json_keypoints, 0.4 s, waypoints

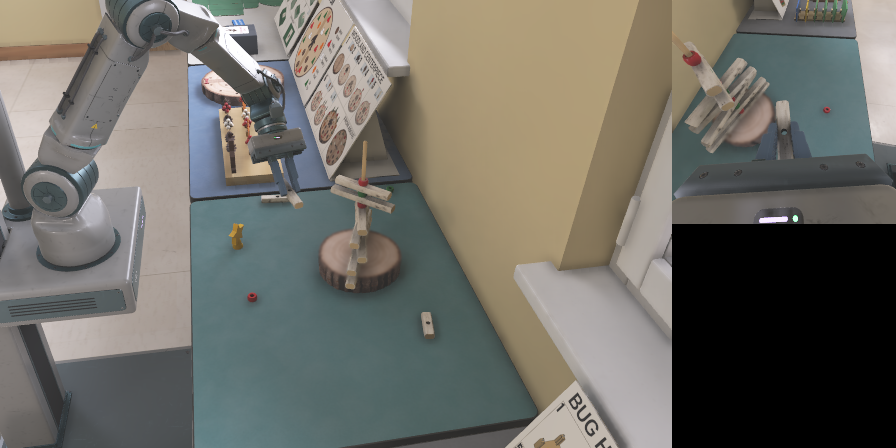R 500 5 175, 18 -69 -70, -97 -26 0, 18. Camera 384 -1112 910, 15 79 -59, 98 -18 2
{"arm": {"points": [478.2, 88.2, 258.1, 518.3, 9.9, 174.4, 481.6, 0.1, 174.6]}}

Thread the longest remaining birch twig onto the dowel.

{"arm": {"points": [502.7, 47.2, 340.1, 558.9, -19.5, 256.3, 532.0, -35.1, 256.5]}}
